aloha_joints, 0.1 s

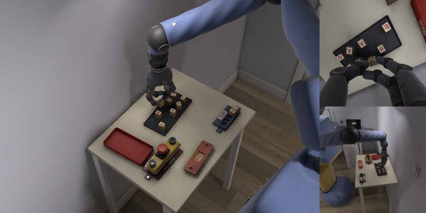R joints 111 17 -119 98 -65 16 90, 780 -9 73, 1 0 -100, 19 98 0, 0, tips 0 -21 177, 15 17 179, -15 -14 154. Torso joints 565. Camera -121 514 1294, 55 -32 -77, -53 -85 -3
[1.935, 0.294, -2.070, 1.703, -1.142, 0.281, 1.578, 0.00, 0.000, -0.021, 0.177, 0.015, 0.017, 0.179, -0.015, -0.014, 0.154, 0.565]

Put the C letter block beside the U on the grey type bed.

[1.983, 0.337, -2.084, 1.782, -1.129, 0.291, 1.438, 0.00, 0.000, -0.015, 0.175, 0.015, 0.012, 0.177, -0.015, -0.015, 0.153, 0.565]
